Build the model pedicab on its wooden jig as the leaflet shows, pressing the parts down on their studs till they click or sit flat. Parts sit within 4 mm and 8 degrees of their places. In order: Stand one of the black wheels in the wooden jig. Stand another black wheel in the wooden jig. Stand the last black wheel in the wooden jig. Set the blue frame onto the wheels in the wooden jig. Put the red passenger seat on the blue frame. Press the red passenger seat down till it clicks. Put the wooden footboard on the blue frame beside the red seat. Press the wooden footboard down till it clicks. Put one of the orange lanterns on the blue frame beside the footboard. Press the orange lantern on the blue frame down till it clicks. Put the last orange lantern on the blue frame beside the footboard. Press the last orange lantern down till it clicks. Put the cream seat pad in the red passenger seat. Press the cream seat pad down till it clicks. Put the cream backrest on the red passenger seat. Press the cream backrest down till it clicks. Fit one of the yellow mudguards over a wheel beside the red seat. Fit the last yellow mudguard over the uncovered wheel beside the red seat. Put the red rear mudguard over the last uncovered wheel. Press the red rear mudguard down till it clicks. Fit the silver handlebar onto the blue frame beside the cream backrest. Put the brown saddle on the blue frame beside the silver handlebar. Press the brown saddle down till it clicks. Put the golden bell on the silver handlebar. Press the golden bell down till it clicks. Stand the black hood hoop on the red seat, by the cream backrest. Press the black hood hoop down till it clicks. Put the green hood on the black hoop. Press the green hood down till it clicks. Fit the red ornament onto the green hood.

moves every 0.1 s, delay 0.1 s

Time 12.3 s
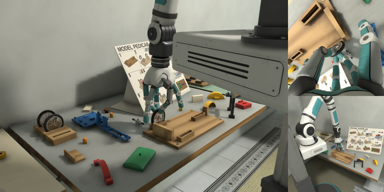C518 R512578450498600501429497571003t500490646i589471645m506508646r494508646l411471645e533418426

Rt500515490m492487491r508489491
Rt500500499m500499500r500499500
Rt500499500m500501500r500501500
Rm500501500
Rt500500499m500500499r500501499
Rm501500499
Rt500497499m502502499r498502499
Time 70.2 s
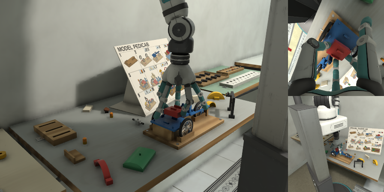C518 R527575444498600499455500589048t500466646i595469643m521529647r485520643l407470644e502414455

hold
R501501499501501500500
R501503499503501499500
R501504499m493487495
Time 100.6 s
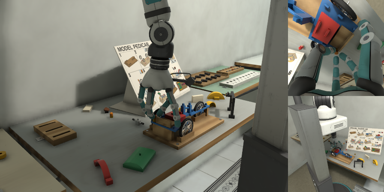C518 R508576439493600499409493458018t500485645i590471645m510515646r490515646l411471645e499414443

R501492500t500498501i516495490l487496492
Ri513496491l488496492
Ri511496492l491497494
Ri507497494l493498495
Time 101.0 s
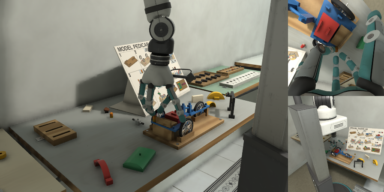C518 R508574439493600499409493458018t500484646i606466635m510514647r490514646l396466636e499411443

R501499500500500499500t500501500i505498496m499498500r501499500l493498494
R499499500501500496500t500504500m497496500r503496500
R498499500501500494500m497496500
R499499499500500495500t500504501m497495500r503496500
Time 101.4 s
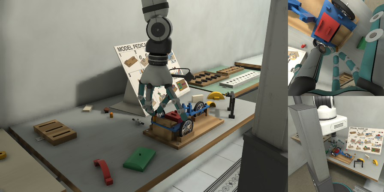C518 R508574439497600500409497458014t500486646i612463630m509512647r491512647l388464630e499410442

Rt500504501m497495500r503496500
Rt500504500m497495500r503496500
Rt500506499m495494501r504496499
Rt500506500m495494501r505494502
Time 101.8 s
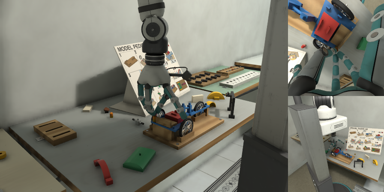C518 R508574439500600500409500458004t500491647i613463629m507508648r493508647l388464629e499410441

Rt500501500
R501502500t500511494i498501502m489487493r509490492l501500502
R501505500t500524483i494502505m481477483r518478481l503501503
R501508500t500529477m477473477r521475476l506502505
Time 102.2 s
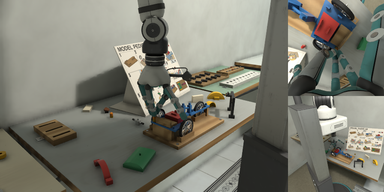C518 R508575439500600500409500458000t500494647i612464630m506503650r494504650l388464629e499410441

R501510500t500523483i494502505m481479482r517481483l506502505
R501514500t500517488i494502505m484483487r514485488l506502505
R501517500t500513492i494502505m487487491r512489491l506502505
R501518500t500509495i494502504m489490493r509492494l506502504
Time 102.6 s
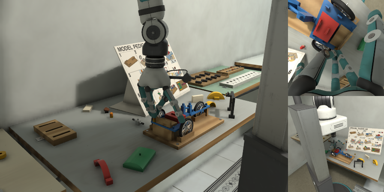C518 R508576439500600500409500458000t500496646i604466636m506503650r494504649l395466635e499412441

Rt500504498i498501501m492494496r507495496l504501502
Ri502499498l499500499
Ri505498497l496498497
R501516501t500504498i503499498m494495497r506496497l497499498
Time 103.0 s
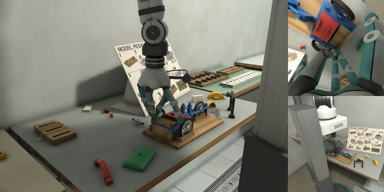C518 R508576438500600500409500458000t500495646i602467638m505503650r493504650l398467638e499412441

R501506501t500502499i498501501m498498499r502499499l501500501
R501495501t500499500i496502503m500501500r500500499l503501502
R502488501m500501499r499501498
R502482500t500498500i503499498m501504497r499503498l498500498
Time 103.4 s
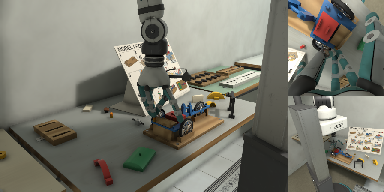C518 R507574439500600500409500458000t500493646i602467638m507504650r492505650l398467638e499411441

R502477499t500494500i507498495m502506497r499505498l493498495
R499475500t500491500i509497493m505511498r498508498l491497493
R489475503t500489500i507497494m507513500r496509499l492497494
R477477507500499500500i504498496m504509499l495498496
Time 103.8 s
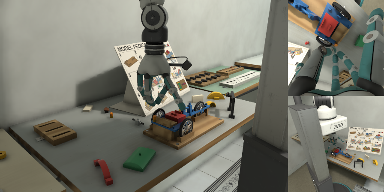C518 R507565439500600500409500458011t500486646i609465633m509510647r491510647l392465633e502402440

R465488511500498500500i503499497r498505500
R458502514500498500500l499500499
R457510517500498500500i503499497l499500499
R459513521500498500500
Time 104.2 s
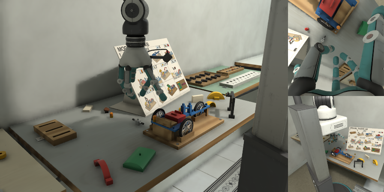C518 R491562444500600500410500456024t500480646i610464631m511516646r489516646l388464630e504397441

R464513527
R470513533500499501500
R476513538500498501500
R481514541
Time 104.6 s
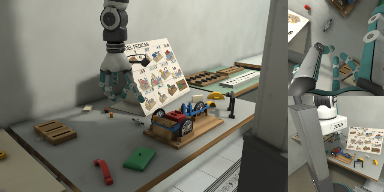C518 R475568457500600500411500454024t500480646i611464631m512516646r489516646l387463629e502406447

R486515542501498500500
R489518539501498500500
R492520530
R495522520500499501500
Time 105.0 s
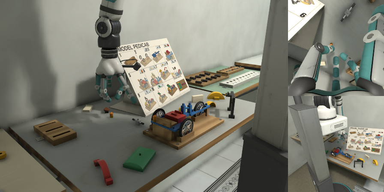C518 R469576474500600500413500451024t500480646i611464631m512516646r489516646l387463629e503416458

R498520509
R500517503
R501509500
hold
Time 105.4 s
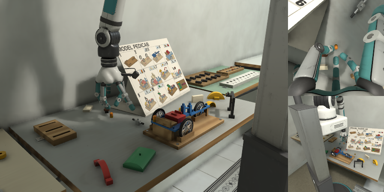C518 R468584478500600499413500451024t500480646i611464631m512516646r489516646l387463629e503426461

hold
hold
R500505500
R499511500501499500500
R500514499
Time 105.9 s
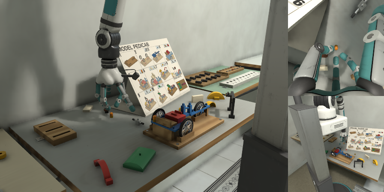C518 R468585478500600500413500451024t500480646i611464631m512516646r489516646l387463629e503428461

R501513499
R502510500
R501506500
hold
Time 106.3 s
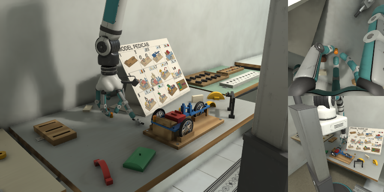C518 R467591478500600500413500450024t500480646i611464631m512516646r489516646l387463629e502434461

R502500499
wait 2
Rt500501500i502500498m500499500r501499500
Rt500505500m498496500r502496500
hold
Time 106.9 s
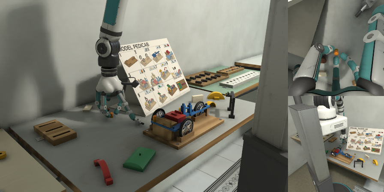C518 R467592478500600501413500450024t500480646i611464631m512516646r489516646l387463629e502434461

Rt500505500i502499498m497496500r503496500
Rt500505500m497496500r503496500
Rt500504500m497496500r503496500
Rt500505500m497496500r503496500
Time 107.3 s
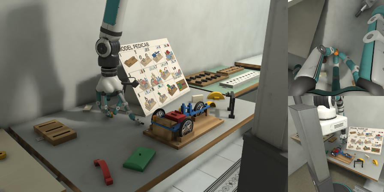C518 R467592478500600501413500450013t500486646i611464631m509512647r491512647l387463629e502434461

Rt500501500m499499500r501499500
Rt500515490i499500500m492489491r508489491l503501502
Rt500528477i497501503m484478480r516479480l506502505
Rt500536466i494502505m479472471r520472471l506502505
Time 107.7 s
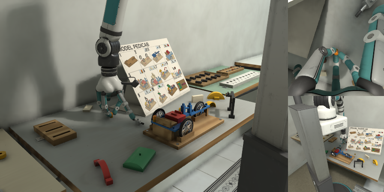C518 R467592478500600501413500450008t500489647i611464631m508510647r493509647l388464630e502434461

Rt500534469i494502505r520473473l506502505
Ri494502504l506502505
Rt500532471i494502504l506502504
Ri495502504l506502504
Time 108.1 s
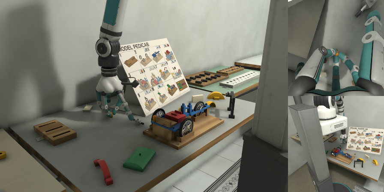C518 R467592478500600501413500450006t500491645i604466637m507510646r493509646l395466636e502434461

R501497499i494502504l506502504
R501486499500499500500r520474473l507502504
R503474497499498500500i498501501l507502504
R510466491499495500500i498501501m479472471l506502504
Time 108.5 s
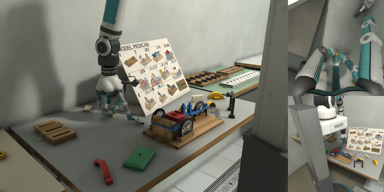C518 R467590478500600500414500449006t500491645i597469642m507510646r493509646l402468640e502432461

R517466485499492500500
R513478489i497501501l505501502
R505492496500498500500
Ri497501501
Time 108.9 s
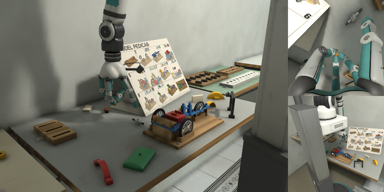C518 R472577474500600499418499443006t500491645i594470643m507510646r493509646l409470644e503418460

Ri496501502r521474473
R502497499
R502484499
R501474499
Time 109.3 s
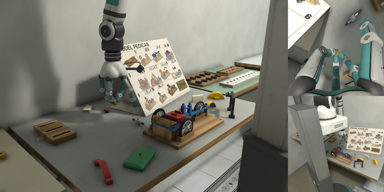C518 R472577474500600499418500442006t500491645i590471645m507510646r494509646l411471645e503418459

R501480500
R501492500
hold
hold
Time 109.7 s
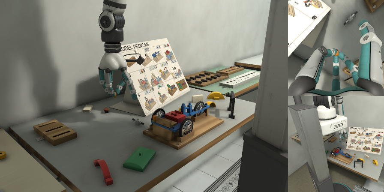C518 R472570474500600499418500442006t500491645i589471645m507510646r494509646l411471645e505412459

R503500498
R506500492500498500500
R513500483501495500500
R520499473501493500500t500531472m479471470r521474472
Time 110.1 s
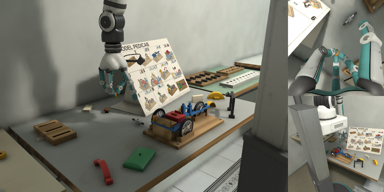C518 R473570473500600499419500441006t500491645i589471645m507510646r494509646l411471645e505411458

R527499466501491500500
R531498462500489500500
R533496463500489500500
R530495468500490501500
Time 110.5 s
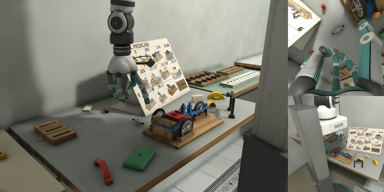C518 R483570459500600501428501431006t500491645i589471645m507510646r494509646l411471645e503407451

R525496475499493500500
R517497485499496500500
R508498494500498500500
hold
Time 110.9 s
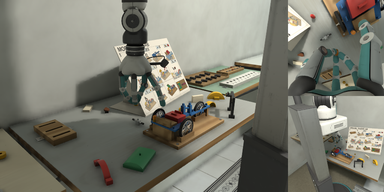C518 R493568448500600500436500423006t500491645i589471645m507510646r494509646l411471645e503404446

hold
R502499499500500500500
R505498496500499500500
R513497488500496500500
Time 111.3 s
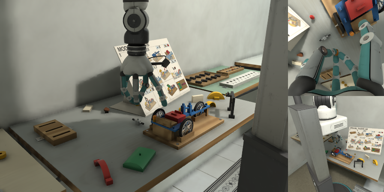C518 R494568448500600500436500423006t500491645i589471645m507510646r494509646l411471645e503404445

R523494479499493501500
R530491474498492501500
R528491476498493501500t500531473m478471469
R519494484499496500500
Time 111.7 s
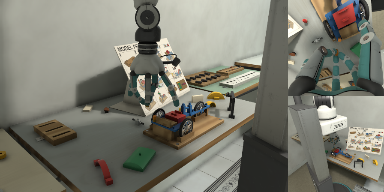C518 R503566439499600498444498417006t500491645i589471645m507510646r494509646l411471645e503402441

hold
R502499499
hold
hold
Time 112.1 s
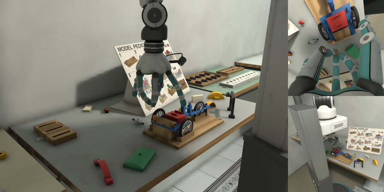C518 R506565436499600498446498416006t500491645i589471645m507510646r494509646l411471645e502400438

R502499499500499500500
R507498495499498500500
R516494488499496501500
R521492485499495501500
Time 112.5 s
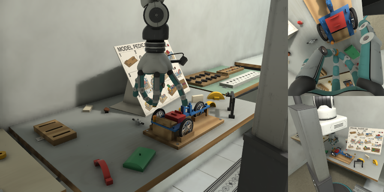C518 R508564434499600497448497415006t500491645i589471645m507510646r494509646l411471645e502400438

R516494488499496500500
R508497495
R503499499
hold
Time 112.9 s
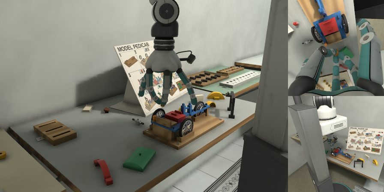C518 R513562430499600496452496412006t500491645i589471645m507510646r494509646l411471645e503398435

hold
B499501500
Rt501530474m478471468r522475472 B497508500
B494519500
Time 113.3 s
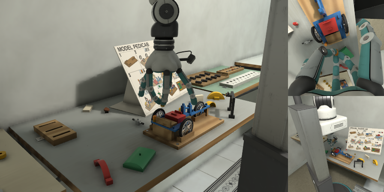C518 R513562430499600496452496412006t500491645i589471645m507510646r494509646l411471645e503399435

B490528500
B489532500
B490530500
B492522501
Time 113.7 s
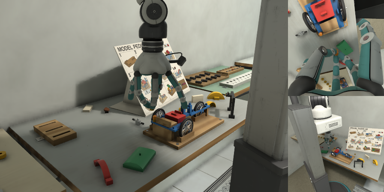C518 R503562421499600496452496412006t500491645i589471645m507510646r494509645l411471645e494399427

B496511501
hold
hold
hold
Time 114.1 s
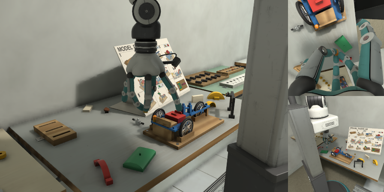C518 R501562418499600496452496412006t500491645i589471645m507510646r494509645l411471645e490398423

hold
hold
hold
hold
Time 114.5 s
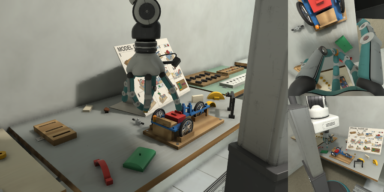C518 R500562418499600496452496412006t500491645i589471645m507510646r494509645l411471645e490399423

hold
hold
R513500504500499500500
R526502508499498500500
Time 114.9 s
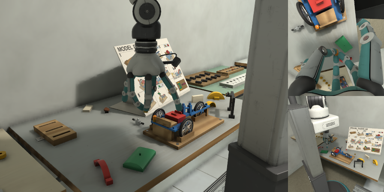C518 R501562418499600496452496412006t500491645i589471645m507510646r494509645l411471645e490399423

R537505512499498501500t501530475m478470467
R541508514499497501500
R537514512
R529519509499498500500
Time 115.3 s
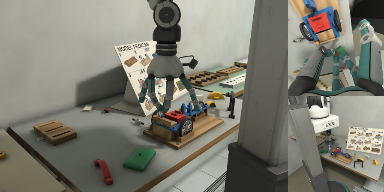C518 R516565424499600494456494411006t500491645i589471645m507510646r494509645l411471645e490404435

R517521505500498500500
R507520502
R501512499
R501503499
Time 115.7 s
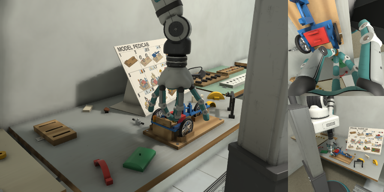C518 R522574426499600493457494410006t500491645i589471645m507510646r494509645l411471645e490416444

hold
hold
R500501499500500498500
R498502498500500497500
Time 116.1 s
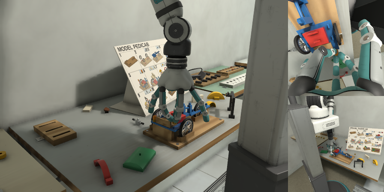C518 R522574425499600494457494410006t500491645i589471645m507510646r494509645l411471645e489417444

R499504498
R501505499
R502505500t501530475m477470466
R501504501t501530475
